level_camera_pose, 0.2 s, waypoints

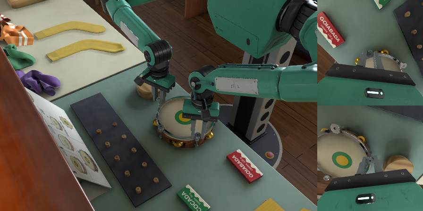R -10 788 824, 0 100 0, -83 0 56, 21. L 119 788 652, -3 98 -20, -98 0 19, 21. Base. Camera 877, -1 71 71, 100 1 0
R497697456500600500417500556021 L530697413497598480402500519021 B500500500

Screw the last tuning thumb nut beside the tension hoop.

R498697457500600500417500556011 L530697414497598480402500519011
